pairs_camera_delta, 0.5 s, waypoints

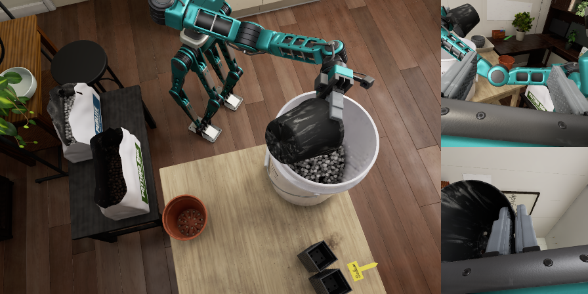R 269 -71 775, -18 85 -49, 24 -45 -86, 9. L 150 -682 942, -36 90 -25, -93 -31 21, 94. Camera 1257, -6 -36 -93

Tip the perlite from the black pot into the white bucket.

R: position x=-88 y=+52 z=-10 rotation rx=+10.8 ry=+18.1 rz=-4.9 grip=-9 | L: position x=+0 y=+0 z=+0
